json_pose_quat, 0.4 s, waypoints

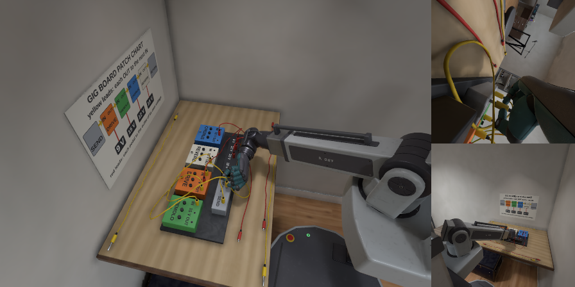R 543 14 99, 69 66 -31, -69 72 2, 0, tips 17 36 104, 19 59 104, 7 32 70, -8 29 64, -17 31 56. Base. Camera 379 538 902, 24 -65 -72, -94 -34 -1
{"arm": {"position": [0.543, 0.014, 0.099], "rotation": [0.545, -0.296, 0.752, 0.225], "gripper": 0.000, "thumb": [0.017, 0.036, 0.104], "index": [0.019, 0.059, 0.104], "middle": [0.007, 0.032, 0.070], "ring": [-0.008, 0.029, 0.064], "little": [-0.017, 0.031, 0.056]}, "base": [0.000, 0.000, 0.000]}

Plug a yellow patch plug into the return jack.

{"arm": {"position": [0.542, 0.014, 0.087], "rotation": [0.545, -0.297, 0.752, 0.225], "thumb": [0.020, 0.054, 0.092], "index": [0.023, 0.042, 0.091], "middle": [0.007, 0.032, 0.071], "ring": [-0.008, 0.029, 0.062], "little": [-0.017, 0.031, 0.057]}}
